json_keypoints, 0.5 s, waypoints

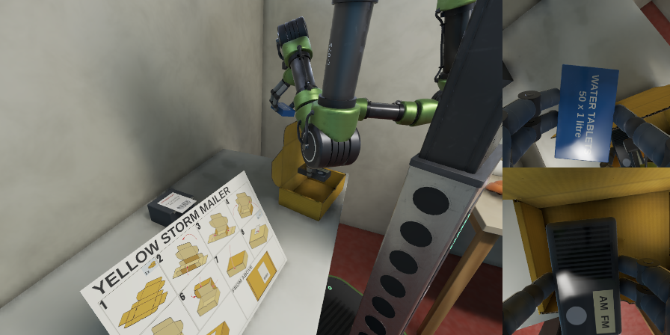R 257 -4 153, 13 2 -99, 20 -98 1, 52, tips 0 -35 145, 12 35 146, -12 35 146. L 384 47 374, 39 6 -92, -23 -96 -16, 44, tips 0 31 145, 12 -30 146, -12 -31 146. Base. Camera -195 663 582, 68 -55 -48, -63 -78 0
{"right": {"points": [241.2, -6.7, 271.6, 249.6, 31.1, 152.4, 263.8, -39.9, 152.9], "thumb": [0.0, -34.7, 144.9], "index": [11.5, 34.8, 146.4], "middle": [-11.5, 34.9, 146.3]}, "left": {"points": [337.6, 40.2, 484.0, 376.7, 16.7, 368.4, 391.6, 78.2, 378.7], "thumb": [0.0, 30.8, 144.8], "index": [11.5, -30.4, 146.4], "middle": [-11.5, -30.5, 146.3]}, "base": [0.0, 0.0, 0.000]}

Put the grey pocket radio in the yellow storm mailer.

{"right": {"points": [250.7, -7.5, 207.0, 260.4, 24.3, 88.2, 273.8, -31.6, 88.3], "thumb": [0.0, -18.9, 141.4], "index": [11.5, 21.9, 144.2], "middle": [-11.5, 21.2, 143.5]}, "left": {"points": [337.9, 39.8, 483.9, 378.7, 23.3, 369.5, 390.2, 70.8, 377.5], "thumb": [0.0, 15.5, 140.7], "index": [11.5, -17.0, 143.4], "middle": [-11.5, -17.1, 143.3]}, "base": [-0.1, 0.0, -0.001]}
